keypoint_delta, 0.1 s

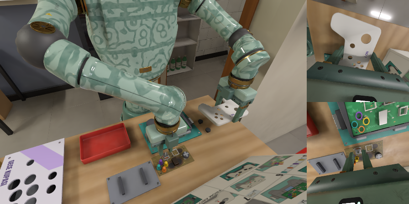R 33 438 270, 0 100 0, 93 0 38, 24. L 267 387 398, 0 100 0, 39 0 -92, 79. Base. Camera 1302, -1 65 76, 100 2 0

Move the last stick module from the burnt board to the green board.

R500513501 L500500500496500509504500491 B500500500
